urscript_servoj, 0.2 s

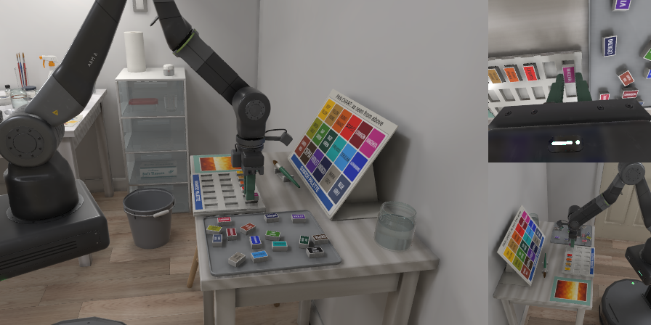R joints 19 44 90 0 46 5, 497 -222 847, 0 0 -100, -41 -91 0, 19. Torso joints 431. Base. Camera 2 -936 1292, 51 77 -39, 83 -55 2
servoj([0.3381, 0.7611, 1.5768, 0.0038, 0.8016, 0.0831])
rq_move(210)
set_torso([0.431])
set_base([0.000, 0.000, 0.0000])

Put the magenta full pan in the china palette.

servoj([0.3377, 0.7637, 1.5772, 0.0035, 0.7986, 0.0817])
rq_move(219)
set_base([0.000, 0.000, -0.0001])
